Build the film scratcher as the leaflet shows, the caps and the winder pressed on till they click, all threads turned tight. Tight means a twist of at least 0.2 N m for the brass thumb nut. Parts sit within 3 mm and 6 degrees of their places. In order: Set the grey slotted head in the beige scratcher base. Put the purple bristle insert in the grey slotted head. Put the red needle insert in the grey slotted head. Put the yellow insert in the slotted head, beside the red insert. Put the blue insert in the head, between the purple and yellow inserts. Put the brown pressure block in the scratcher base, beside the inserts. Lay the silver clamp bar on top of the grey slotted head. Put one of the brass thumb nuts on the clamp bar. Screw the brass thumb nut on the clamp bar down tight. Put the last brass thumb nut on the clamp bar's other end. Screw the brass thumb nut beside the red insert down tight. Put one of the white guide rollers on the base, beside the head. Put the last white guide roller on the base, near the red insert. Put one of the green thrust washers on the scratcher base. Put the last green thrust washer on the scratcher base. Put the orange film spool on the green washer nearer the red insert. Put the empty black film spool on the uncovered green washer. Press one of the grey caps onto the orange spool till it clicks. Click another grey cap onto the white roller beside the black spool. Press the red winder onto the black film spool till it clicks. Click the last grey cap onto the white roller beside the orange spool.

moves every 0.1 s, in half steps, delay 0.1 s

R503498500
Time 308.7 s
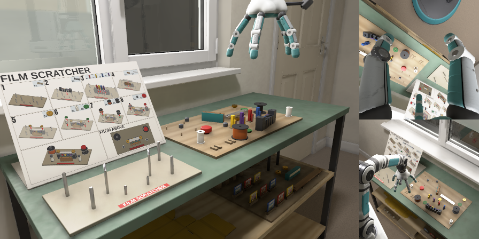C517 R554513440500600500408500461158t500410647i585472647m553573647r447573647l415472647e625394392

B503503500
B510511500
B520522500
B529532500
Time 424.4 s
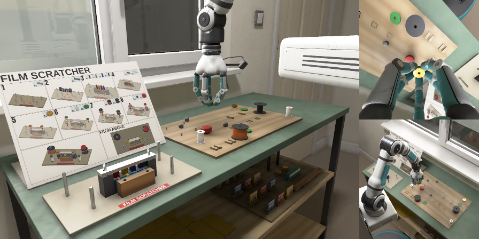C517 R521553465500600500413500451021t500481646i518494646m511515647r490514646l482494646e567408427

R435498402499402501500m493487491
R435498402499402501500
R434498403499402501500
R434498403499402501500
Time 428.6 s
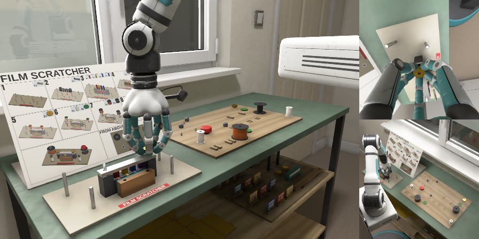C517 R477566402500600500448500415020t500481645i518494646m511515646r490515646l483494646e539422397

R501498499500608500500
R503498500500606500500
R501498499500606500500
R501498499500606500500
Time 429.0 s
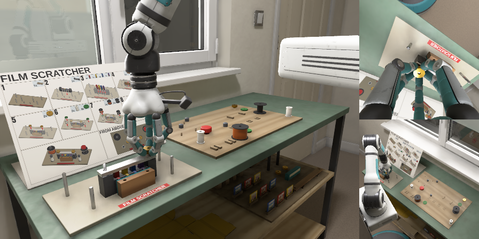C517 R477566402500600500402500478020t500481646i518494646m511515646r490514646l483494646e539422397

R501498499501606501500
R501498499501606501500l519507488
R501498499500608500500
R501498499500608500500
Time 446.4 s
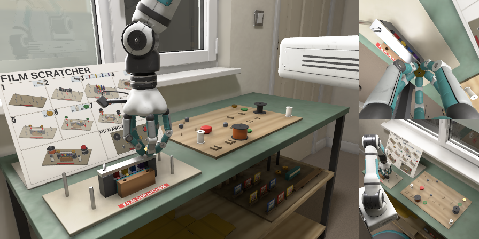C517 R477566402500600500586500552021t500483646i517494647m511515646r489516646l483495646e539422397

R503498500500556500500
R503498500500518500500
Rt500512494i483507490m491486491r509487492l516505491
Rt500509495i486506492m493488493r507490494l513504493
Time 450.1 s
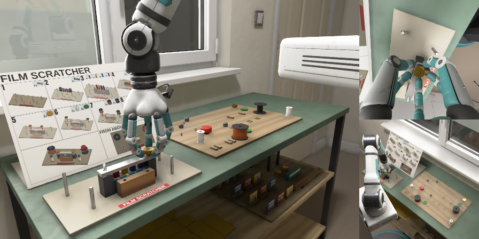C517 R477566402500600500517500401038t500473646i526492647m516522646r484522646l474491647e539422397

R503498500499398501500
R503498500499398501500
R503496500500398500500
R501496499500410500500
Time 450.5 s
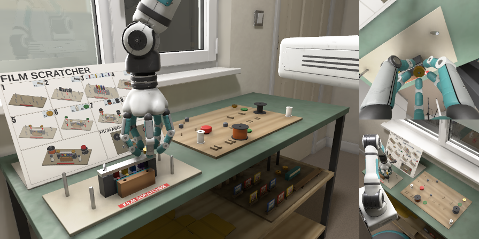C517 R477566402500600500581500441038t500473646i526492647m516522646r484522646l474491647e539422397

R501498499500448500500
hold
hold
Ri499500500l501500500
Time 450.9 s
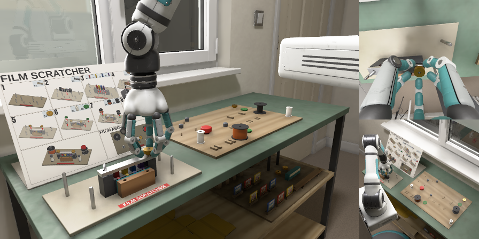C517 R477566402501600500595500470038t500473646i526492647m516522646r484522646l474491647e539422397

R501498501500504500500t500504500i495501500m498497500r503497500l504501500
R501498501500506500500t500505500i495502500m497497500l505502500
R503498500500506503500i494502500m497496500r503496500l505502500
R503498500500508503500t500505500i494502500m497496500r503496500l505502500
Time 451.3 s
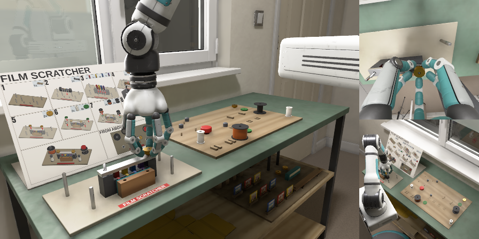C517 R477566402500600500594500467032t500477646i522493647m514520646r486520647l477493647e539422397

R503498500500518500500t500505500i494502500m497496500r503496500l505502500
R501498499500550500500t500505500i494502499m497496500r503496500l505502500
R501498499500584500500t500499500i499500499m497496500r500499500l501500500
R503498500500600500500t500504498i492503496m496495497r503494497l506501497
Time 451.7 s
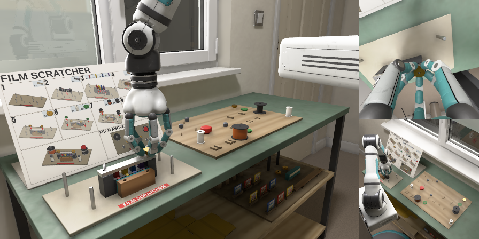C517 R477566402500600500582500443024t500481647i519494648m512516647r488517647l481494648e539422397

R503500500500602500500t500509494i484506491m492490492r507488492l513503492
R501500499500602500500t500515492i478508487m488485488r511483488l520506488
R501498499500604500500
R501496499501604501500
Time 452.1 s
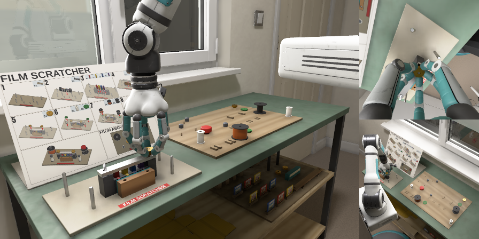C517 R477566402500600500519500402021t500482646i517495647m511515646r489516646l482494646e539422397

R501496499501602501500
R500496500500602500500i479506487
R500496500500602500500
R500496500500602500500
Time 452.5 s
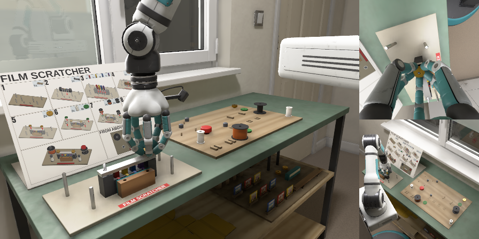C517 R477566402500600500445501416021t500482646i517495647m511515646r489516646l483494646e539422396

R500498500500604500500
R501498501500606500500
R501496501501608501500
R501496501501608501500
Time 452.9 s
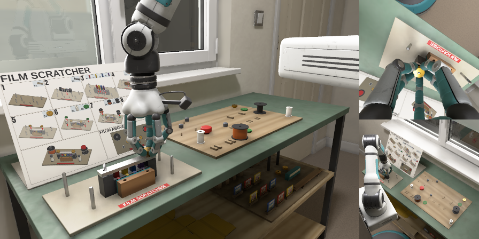C517 R477566402501600500402501480021t500482646i517495647m511515646r490516646l483494646e539422397

R501498501499606501500
R501498501499606501500
R501496501500608500500
R503496500500608500500i479505487r509484490l518507489
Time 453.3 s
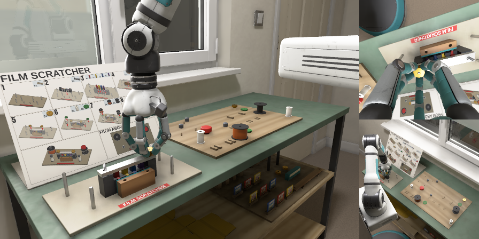C517 R477566402500600500418501557021t500482646i517495647m511515646r490516646l482494646e539422397

R503498500500608500500
R503498500500606500500
R503496500500604500500
R503496500501602501500
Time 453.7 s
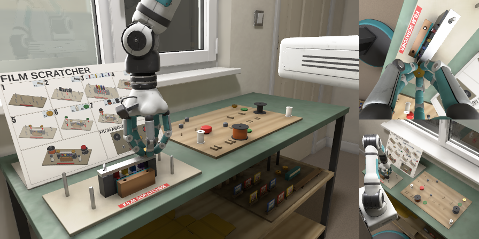C517 R477566402500600499484501599021t500482646i517494647m511515646r489516646l482494646e539422397

R503498500503602500500
R503498500500602500500
R503498500500604500500
R503498500500604500500
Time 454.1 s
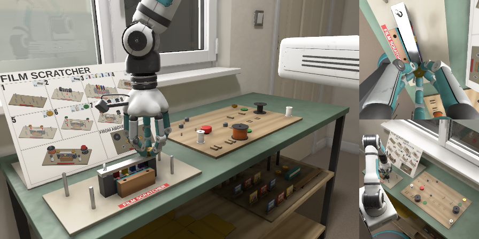C517 R477566402500600499557500582021t500482646i517494647m511515646r489516646l482495646e539422397

R503498500500602500500
R503498500500602500500m490486490r508483490l519506489
R503498500500580500500
R503496500500538500500
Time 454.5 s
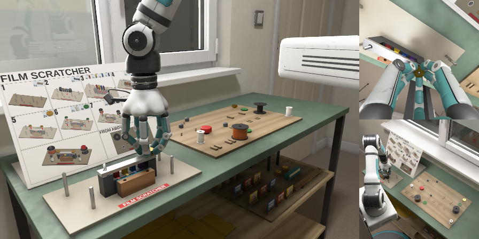C517 R477566402500600500598500521021t500482646i517494647m511515646r489516646l482494646e539422397

R501496499500510500500t500511494i482504490m491488492r507486492l516505491
Rt500509496i485503492m493491494r506488494l514505493
hold
R501498499501498501500t500505498i492502496m496495497r503494497l507502497
R503498500500496500500t500500499i500501500m500499500r500500499l501500500
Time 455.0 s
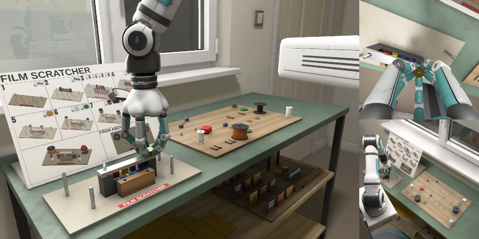C517 R477566402500600499599500511022t500482646i517494647m511515646r488516646l482494647e539422397

R503498500500496500500i501500500m501500500l500500499
R503498500500496500500t500499499r500500499l499500499
R501498499500494500500i500500499m500500499r499500500
R503498500500490500500t500499500i500500499m500501499r499501500l499500500
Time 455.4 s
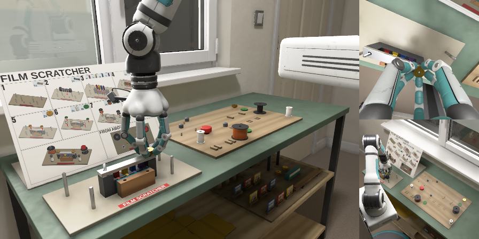C517 R477566402500600500599500514025t500480646i519494648m512516646r488517646l481494647e539422397

R503498500500466500500t500495500i504498499m503504499r497504500l495499500
R503498500500430500500t500494500i508497499m505506500r496505500l493498500
R501498499500406500500t500495501m504505501r498504501
R501498499500398500500i504499500r499502500l497499500
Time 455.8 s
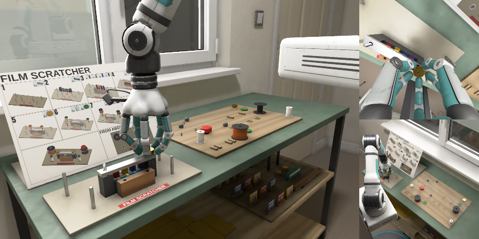C517 R477566402500600500591500541033t500476646i522493646m514519645r485520646l477493646e539422397

R503498500500398500500r500501500
R503498500500398500500
R503498500499398501500
R503498500499396501500
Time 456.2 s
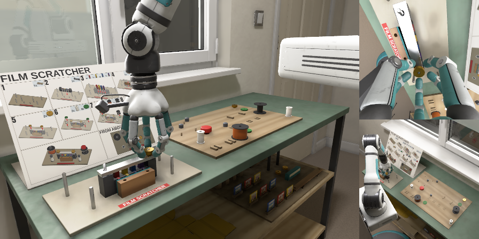C517 R477566402500600500537500593038t500473647i526492646m516522646r484522646l474492646e539422397

R503498500500396500500
R500498500500394500500
R500498500500392500500
R503498500500392500500
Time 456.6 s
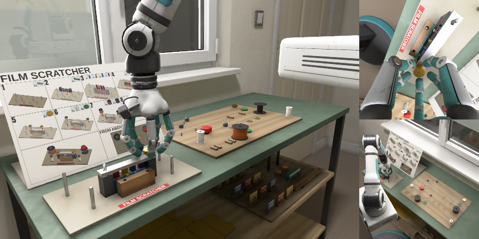C517 R477566402500600500460500592038t500473647i526492646m516522646r484522646l474492646e539422397

R504498498500394500500
R503498500500394500500
R503498500500394500500
R503498500500392500500
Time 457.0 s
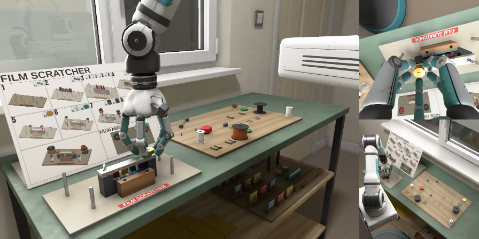C517 R477566402500600500406500535038t500473647i526492646m516522646r484522646l474492646e539422397

R501498499500392500500
R501498499500394500500
R503498500500394500500
R503498500500396500500
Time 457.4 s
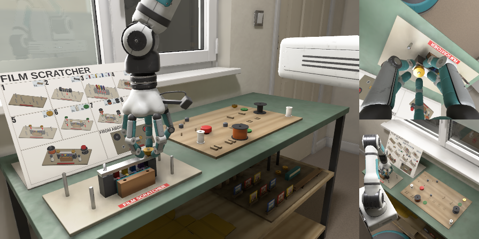C517 R477566402500600500410500456038t500473647i526492646m516522646r484522646l474492646e539422397

R503498500500398500500
R501498499500398500500
R503498500500398500500
R503498500500398500500
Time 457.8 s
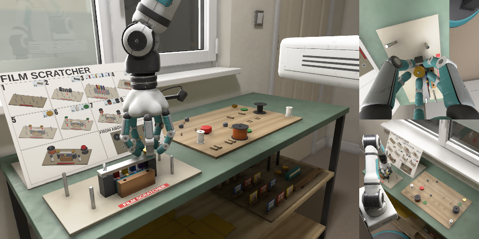C517 R477566402500600500467500406038t500473647i526492646m516522646r484522646l474492646e539422397

R501498501500398500500
R500498500499398501500
R503498500499398501500
R503498500500398500500
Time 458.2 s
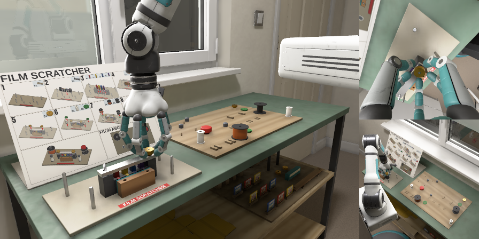C517 R477566402500600500542500409038t500473647i526492646m516522646r484522646l474492646e539422397

R503498500501398501500
R501498499500406500500
R501496499500444500500
hold
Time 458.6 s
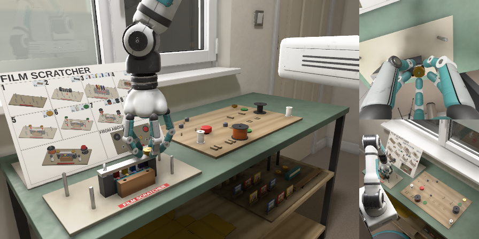C517 R477566402500600500592500462038t500473647i526492646m516522646r484522646l474492646e539422397

R503498500
hold
Rt500503499i499500500m499499500r501499500l502500500
Rt500506499i496501500m497496500r503496500l504501500
R503498500500504500500t500505500l504501500
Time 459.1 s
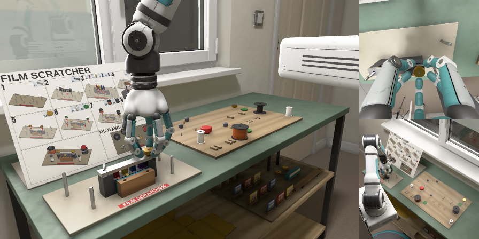C517 R477566402500600500595500469038t500474647i526492646m516522646r484522646l474492646e539422397

Rt500504500i496501500m497496500r503496500l505502500
R503498500500506500500t500504500i496501500m497496500r503496500l505502500
R503498500500510500500t500505500i496501500m497496500r503496500l505502500
R503498500500520500500t500502500i496502500m497496500r503496500l505502500
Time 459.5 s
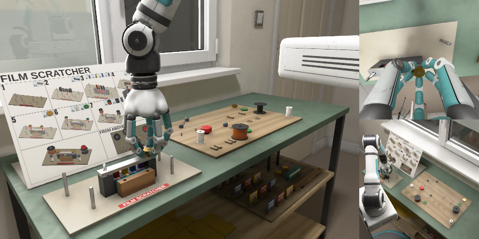C517 R477566402500600500594500466026t500480646i522493646m513517647r488517647l479493647e539422397

R503498500500556500500t500499500i496502500m500499500r500500499l501500500
R503498500500588500500i495502500
R503500500501602501500t500507497i494502497m494494496r505492496l508502496
R501500499501606501500t500513494i488504492m490488492r509486492l516505491
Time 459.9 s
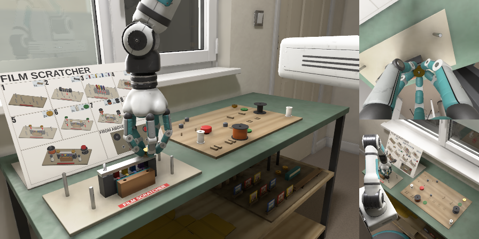C517 R477566402500600500574500433025t500479647i519494647m513516647r488517647l481494647e539422397

R501498499500606500500t500516492i482506488m486483488r513481488l522506487
R501498499500604500500
R501496501500604500500i483507489
R503496500500606500500l520504488
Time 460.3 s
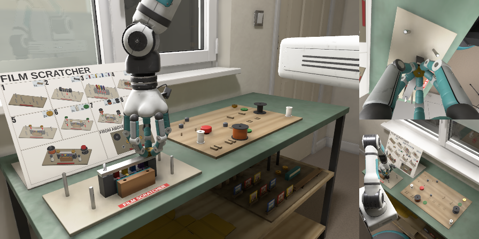C517 R477566402500600500504500400021t500482646i517493646m512513646r490516646l482496646e539422397

R503496500500606500500m485486488
R503496500501606501500
R503496500501606501500i484508490r511482488l521503488
R500496500500604500500
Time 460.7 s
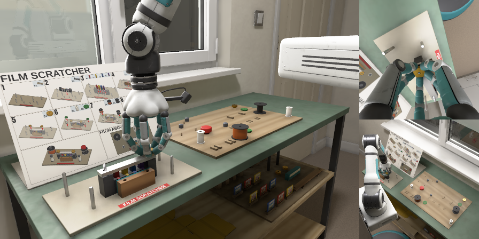C517 R477566402500600501432500427021t500482646i517493646m512513646r490516646l482496646e539422397

R501496501500604500500
R501496501500606500500
R503496500500606500500
R503496500500604500500
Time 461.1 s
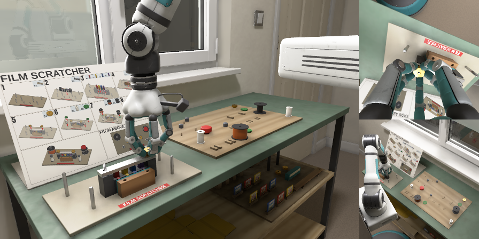C517 R477566402501600500400501497021t500482647i517494646m512513646r490516646l482495646e539422397

R503496500500604500500
R501496501500606500500
R503496500500606500500
R503496500501606501500i485508490m484486488l521502488
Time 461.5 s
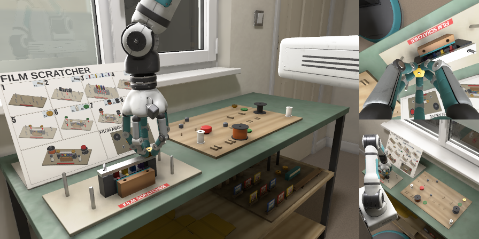C517 R477566402501600500428501569021t500482647i517494646m512513646r490516646l482495646e539422397

R503496500501606501500t500513493i488507492m486489490r509484490l518501490
R503496500499606501500t500512494i490507494m487491492r508486491l516500492
R503496500499598501500t500511494r507486492
R503496500500562500500t500512494i488508493m485490491r508484491l517500491
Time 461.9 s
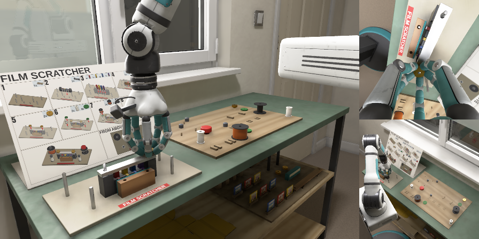C517 R477566402500600500498500600021t500482647i517493646m513513646r491516646l482495646e539422397

Rt500514493i487509492m483489490r508482490l519500490
Rt500515492i485510490m482488488r509481488l521500489
hold
R501496501500504500500i485511491m481488488l521499489
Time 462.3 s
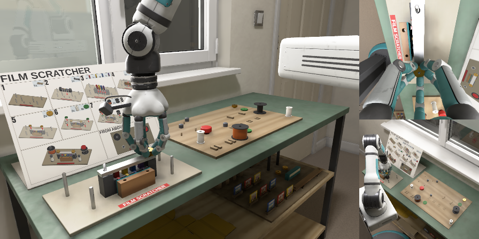C517 R477566402500600499525500597021t500482647i517493646m513513646r491516646l482496646e539422397

R501496501500518500500t501515492r508480488
R501496499500532500500
R503496500501538501500
R503496500501536501500t501515491i486512490l522498488
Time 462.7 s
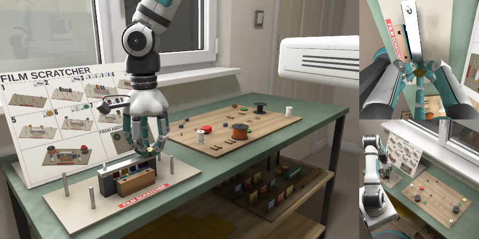C517 R477566402500600499539500592021t500482647i517493646m513513646r491516646l482496647e539422397

R501496499500530500500
R500496500500524500500
R501496501t501515492i486513490m480489488r507479488l522497488
hold
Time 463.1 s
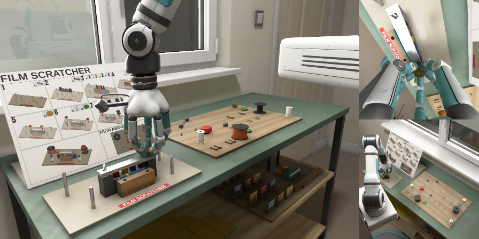C517 R477566402500600500556500583021t500482646i516492646m513513646r493517646l482495647e539422397

Rt501515492i488515491r506478487l520502489
Rt501515492r505477487l518506489
R503496500500506500500t501515492m484486488l518507490
R503496500500518500500
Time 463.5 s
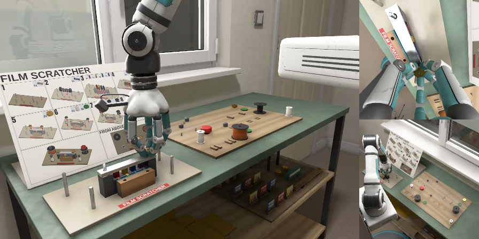C517 R477566402500600500556500583020t500482646i517493646m510515647r492517646l484491646e539422397

R503496500500532500500t501515492m485485488r505476487l518507489
R503496500500538500500t501515492m486485488l518508489
R503496500500538500500t501515492i488515491r504476487
R503496500500532500500t501514492m485485488r504475486
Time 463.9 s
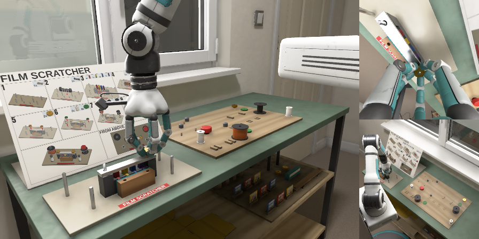C517 R477566402500600500573500569021t500482646i517492646m512515647r492517646l484493647e539422397

R501498501500524500500t501514492i488516490r503475486
Rt501515492r503474486
R503496500t502515492i486508492m483486488r502474486
Rt502515492i486506492
